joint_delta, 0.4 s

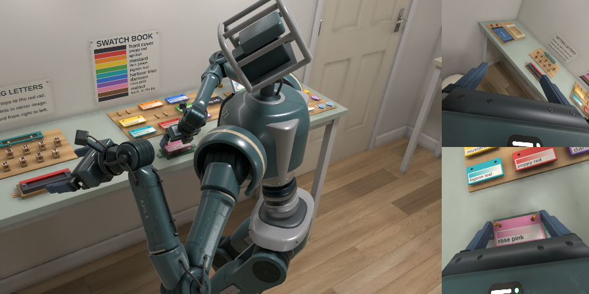R joints 88 37 -110 133 -134 101 133, 393 -184 40, 51 -34 -79, -56 -83 0, 99. L joints -14 62 65 136 77 -86 -149, 367 429 315, 88 0 -48, 9 -98 17, 110. Torso joints 376. Base. Camera -222 1080 934, 27 -79 -54, -93 -37 7

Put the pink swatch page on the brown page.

R488499491493484494504487 B500500500
